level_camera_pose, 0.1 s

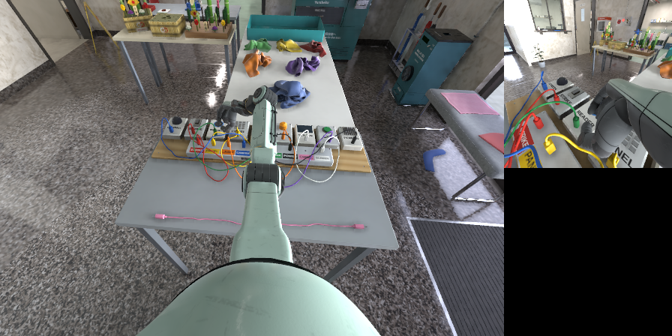R -137 606 725, -51 83 -21, -42 -3 91, 9, tips 23 36 129, 23 77 130, 8 52 89, -14 48 80. Base. Camera 678, 0 77 63, 100 0 0
R466651431449583479458497591009t500500500i500500500m500500500r500500500 B500500500

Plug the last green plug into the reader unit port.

R471641432453587482461498592009m500500499
